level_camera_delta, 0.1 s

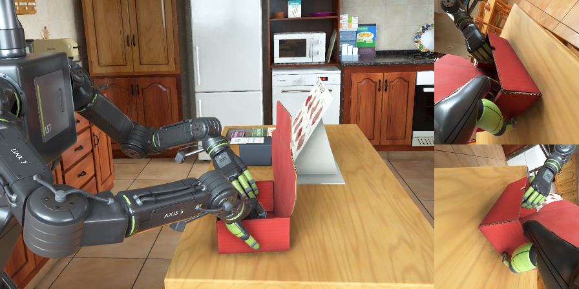R 62 496 969, 49 87 7, -3 -6 100, 5, tips 13 42 122, 20 61 124, 4 62 124, -13 63 121, -28 64 110. L 48 487 1198, 49 87 1, -8 3 100, 34, tips 15 -22 124, 21 -72 125, 4 -72 125, -13 -72 122, -27 -74 109. Base. Camera 518, -1 27 96, 100 4 0

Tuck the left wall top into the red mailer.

R499505500500500501495t502512495i501494498m500497499r500498499l500499500 L502501501500501500493t500496500i501501500m500505500r500505500l500505500 B500500500
